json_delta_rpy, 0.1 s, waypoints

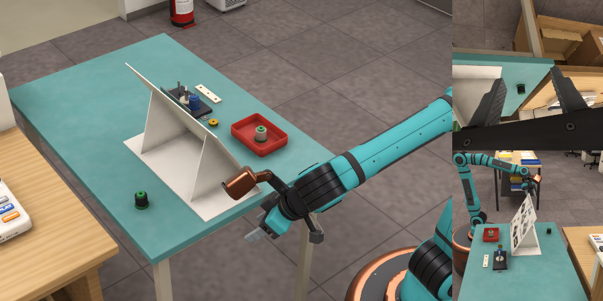R 487 332 954, 60 -4 -80, 6 100 0, 57. Base. Camera 169 1272 2012, 29 -71 -64, -93 -38 -1

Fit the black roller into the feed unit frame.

{"arm": {"position": {"x": 0.0, "y": 0.0, "z": 0.1}, "rotation": {"roll": 0.0, "pitch": -0.1, "yaw": 0.5}}, "base": {"forward": -3.9, "left": 33.5, "turn_left": -2.5}}
